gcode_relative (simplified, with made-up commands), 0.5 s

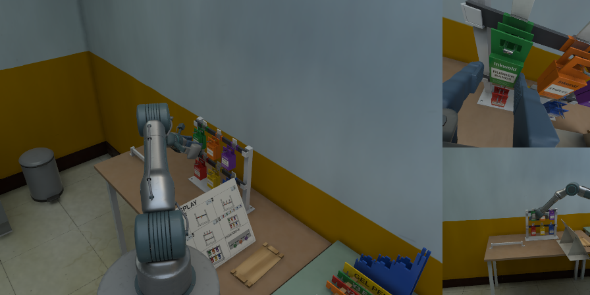R 748 369 278, 82 -28 -51, -32 -95 0, 59. Base. Camera -479 -482 1240, 72 43 -55, 51 -86 1

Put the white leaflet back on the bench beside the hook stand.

G91 G1 X0.2 Y-1.6 Z-0.1 A0.0 B0.0 C0.0 S61.5
